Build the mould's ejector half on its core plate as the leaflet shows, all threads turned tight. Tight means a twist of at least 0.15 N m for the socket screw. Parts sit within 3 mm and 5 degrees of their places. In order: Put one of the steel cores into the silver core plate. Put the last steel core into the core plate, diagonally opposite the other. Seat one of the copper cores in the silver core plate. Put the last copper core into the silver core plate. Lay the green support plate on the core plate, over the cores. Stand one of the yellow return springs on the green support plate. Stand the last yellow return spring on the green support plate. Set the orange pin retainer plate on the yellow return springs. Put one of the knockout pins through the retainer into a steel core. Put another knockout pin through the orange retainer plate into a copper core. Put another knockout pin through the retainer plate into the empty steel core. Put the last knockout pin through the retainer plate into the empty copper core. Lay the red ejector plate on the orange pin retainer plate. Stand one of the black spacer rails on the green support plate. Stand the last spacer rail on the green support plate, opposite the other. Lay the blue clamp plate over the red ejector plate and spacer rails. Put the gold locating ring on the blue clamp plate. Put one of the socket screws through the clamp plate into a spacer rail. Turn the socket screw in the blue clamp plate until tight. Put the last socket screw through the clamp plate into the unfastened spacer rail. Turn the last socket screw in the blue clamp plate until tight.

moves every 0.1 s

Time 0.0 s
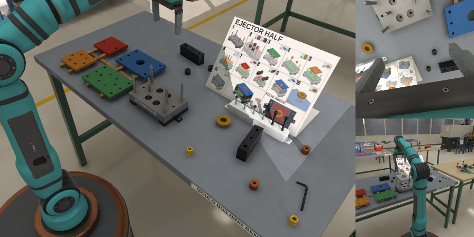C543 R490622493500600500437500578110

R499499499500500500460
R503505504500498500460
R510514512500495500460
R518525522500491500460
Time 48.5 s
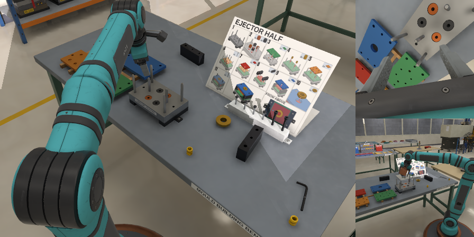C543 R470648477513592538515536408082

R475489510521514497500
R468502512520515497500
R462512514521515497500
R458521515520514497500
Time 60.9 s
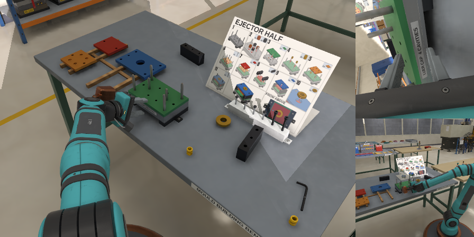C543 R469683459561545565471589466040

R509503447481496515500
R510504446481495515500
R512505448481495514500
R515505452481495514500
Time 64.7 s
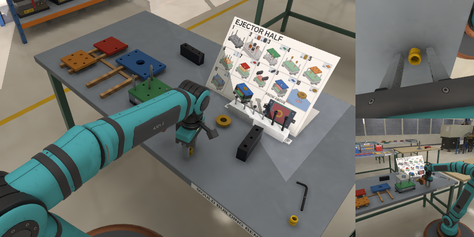C543 R510695415500600500452500413040

R500500500500500500460
hold
hold
R499499499
hold
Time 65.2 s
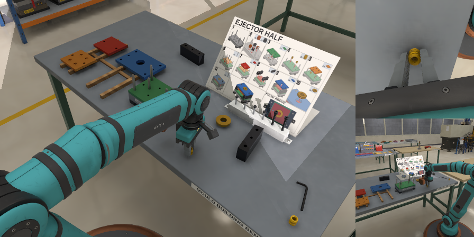C543 R510695416500600500452500412020

hold
R499496500
R499484501
R498470504500501500500
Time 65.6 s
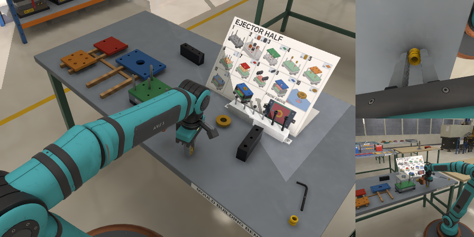C543 R510694416500600500452500413020

R494455512500502500500
R490447523
R485447536500502500500
R481453546500502500500
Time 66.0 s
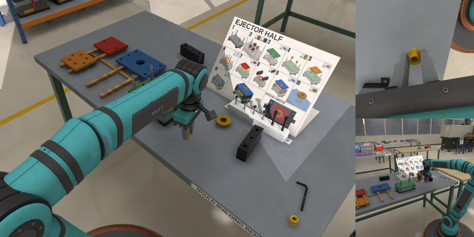C543 R508681420500600500450500413020

R478460554500503500500
R476464557
R475465559501502501500
R475466559501502501500
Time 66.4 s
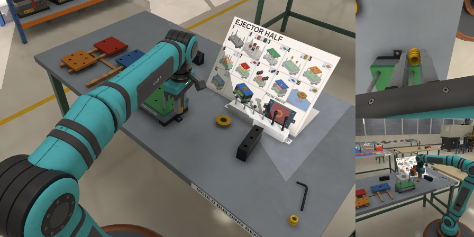C543 R500666440500600499447500415020

R475467559501503501500
R476471559
R477488555500502500500
R480507548
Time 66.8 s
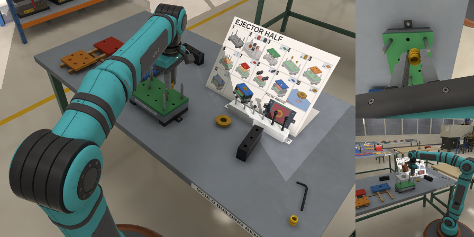C543 R492657459500600500445500416020

R486523532501501500500
R492527517
R497520505
hold
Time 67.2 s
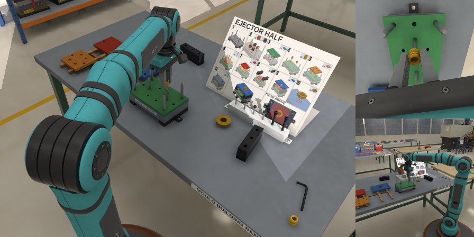C543 R489665468500600500444500417020

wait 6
R500498498
hold
hold
R500500497
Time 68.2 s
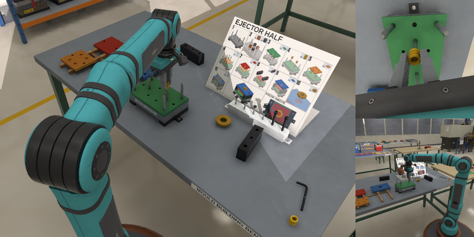C543 R489666468500600500444500417020

R500502496499500500500
R500507496
R500512497
R500520498
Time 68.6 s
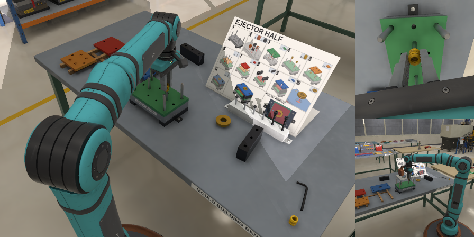C543 R489668467500600500444500417020

R500527498
R500529498
R500527498
R500518498
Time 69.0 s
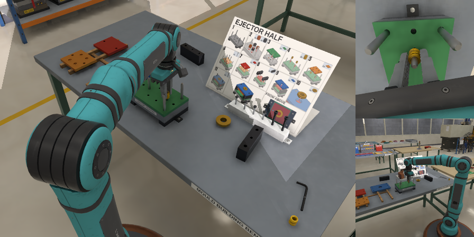C543 R489677467500600500444499417020

hold
hold
hold
hold
R500500498500500500511
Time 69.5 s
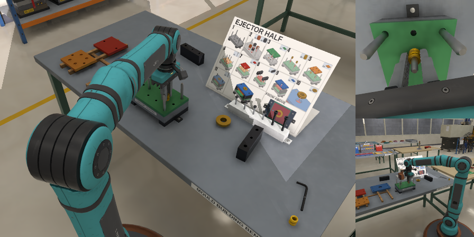C543 R489679467500600500444500417020

hold
hold
R499498499
hold
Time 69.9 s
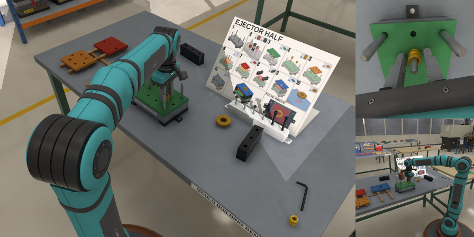C543 R489679467500600500444499417031

hold
hold
R500484499500500500506
R500467499
R502449496
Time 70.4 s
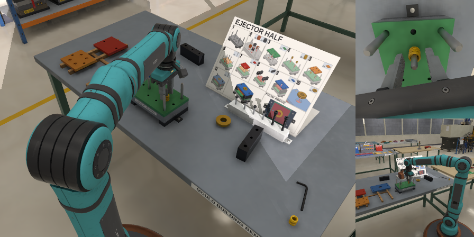C543 R489676467500600499444499417037

R506442491
R518457476500501500500
R530478460500502500500
R540498447500503500500
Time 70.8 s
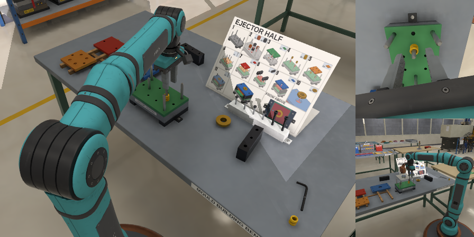C543 R492662463500600500444499417037

R544506442500503500500
R545509441500503500500
R545510441
R546511441500503499500
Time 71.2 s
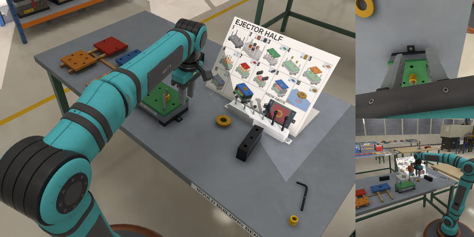C543 R509664443499600500441499419037

R546511440
R546511440499503499500
R545510440499503499500
R545511441
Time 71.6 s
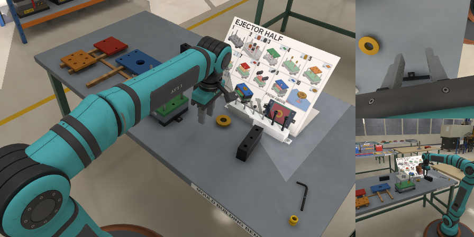C543 R524667424499600500439500421037

R545511441500503499500
R546510441
R546510440499503499500
R546511440499503499500
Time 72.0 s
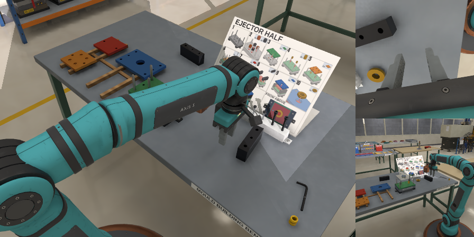C543 R539671405499600501437500423037

R546511441
R546511441499503499500
R546511441
R546511440499503499500
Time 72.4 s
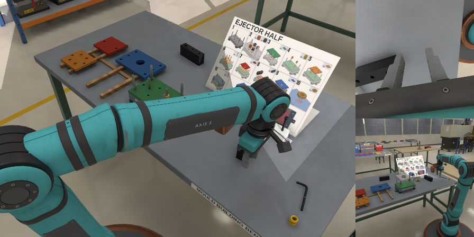C543 R552674389499600501435500424037

R546511440
R546510441499503499500
R545511441
R543515443499503500500
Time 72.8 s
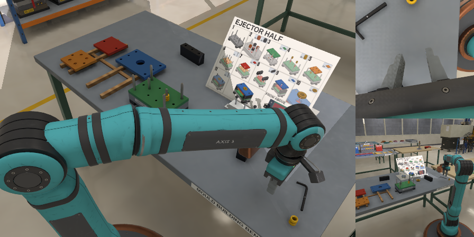C543 R569678367500600501432500426037

R539520448
R529525462
R517527477499501499500
R507520490
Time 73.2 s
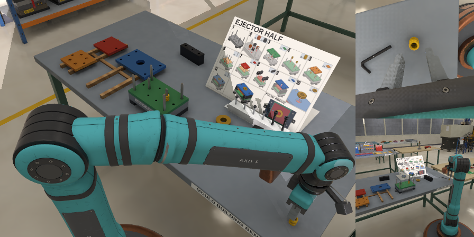C543 R579685354499600501431500428037

R502511496
hold
hold
hold
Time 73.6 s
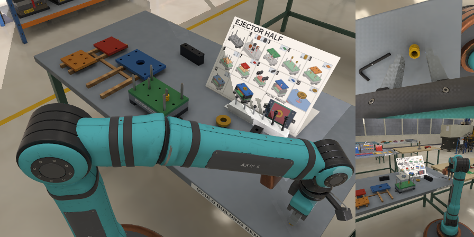C543 R580688353500600500431500428037

hold
hold
R499499501
R498499502
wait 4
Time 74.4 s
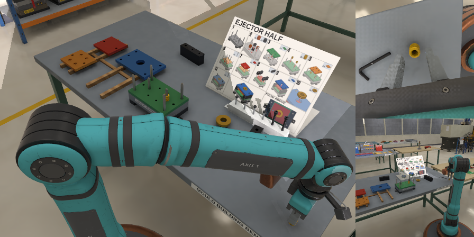C543 R580688353500600500431500428037

R499506500
R499513501
R499517501
R499516501
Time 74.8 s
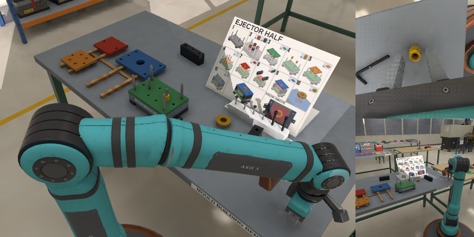C543 R580692353500600500431500428037

R498511501
hold
hold
hold
hold
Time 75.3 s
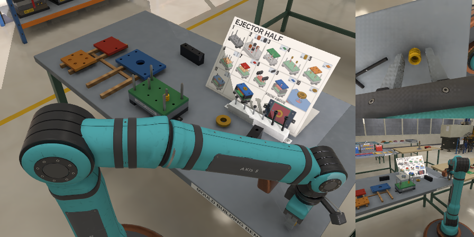C543 R580695353500600500431500428037

R499499500500500500463
hold
hold
hold
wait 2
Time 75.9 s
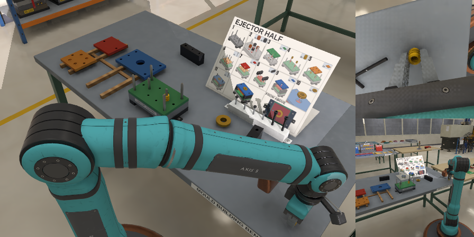C543 R580695353500600500431500428020

R495497506
R486493516
R475489530
R464484542
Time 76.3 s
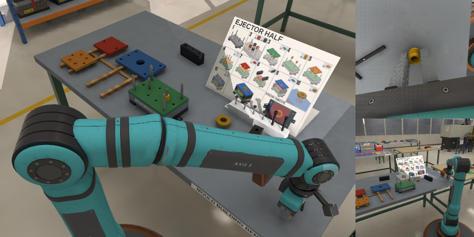C543 R576693358500600500431500428020

R458482550
R454480554
R453480555
R453480555
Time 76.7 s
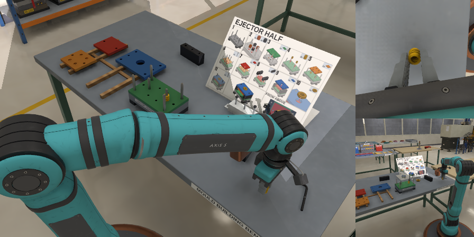C543 R563688374500600499431500428020

R453480556
R453480556
R452480556
R452480556
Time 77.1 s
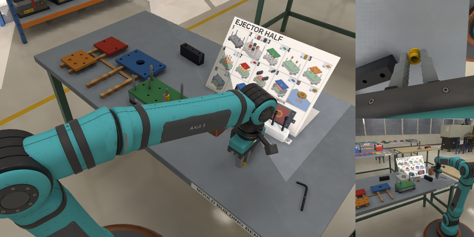C543 R546681395500600499431500428020

R453480556
R453480556
R453480556
R453480556
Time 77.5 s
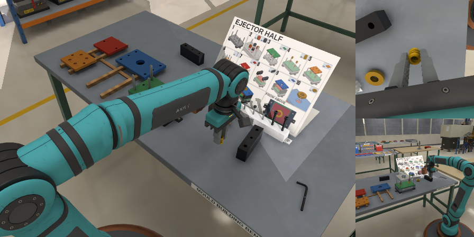C543 R531674413501600499431500428020

R453480556
R453480556
R453480556
R452480556
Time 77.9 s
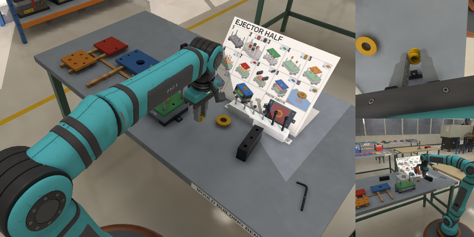C543 R516668431500600499431500428020

R452480556
R453480556
R453480556
R453480556
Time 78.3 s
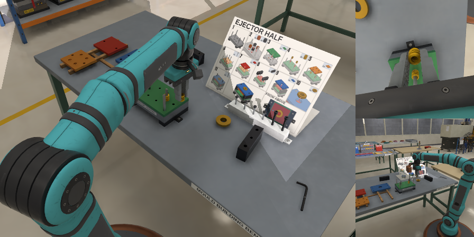C543 R501662449500600499431500428020

R453480556
R453480557
R453481556
R452482556
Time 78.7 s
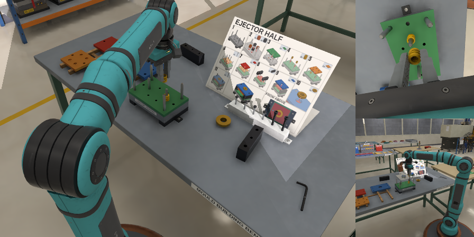C543 R486656468500600500431500428020

R455493553
R460510548
R470526536
R482533522
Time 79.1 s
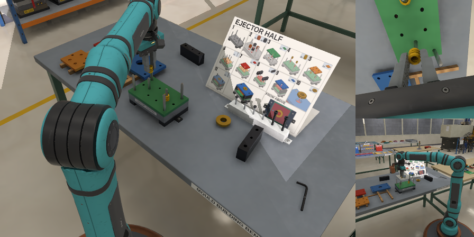C543 R474658482500600499431500428020

R491527509
R497517502
hold
hold
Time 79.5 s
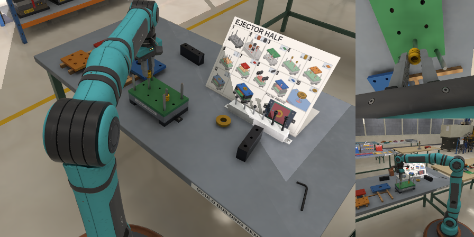C543 R472665484500600500431500428020

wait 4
R500498498
hold
hold
R500499497
R499501497
R499506497
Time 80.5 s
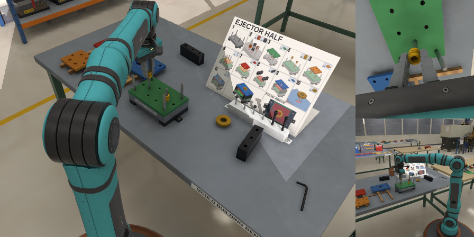C543 R472666484500600500431500428020

R499512497
R500520498
R500526498
R500529498
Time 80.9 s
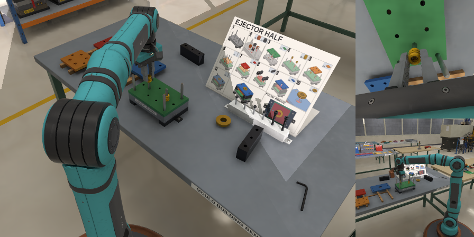C543 R472671484500600500431500428020

R500527498
R500518498
R500509498
hold
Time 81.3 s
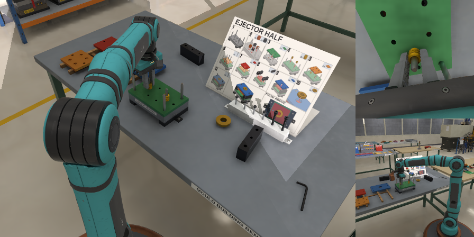C543 R472679484500600500431500428020

hold
hold
R500499498500500500511
hold
hold
